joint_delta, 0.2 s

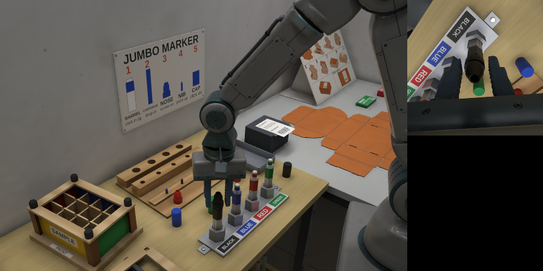R joints -2 17 6 126 -3 38 -109, 445 52 111, 0 0 -100, 87 49 0, 33. Torso joints 511. Camera 204 667 652, 36 -79 -49, -91 -41 0

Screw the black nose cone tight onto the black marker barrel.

R559503566501470499233500
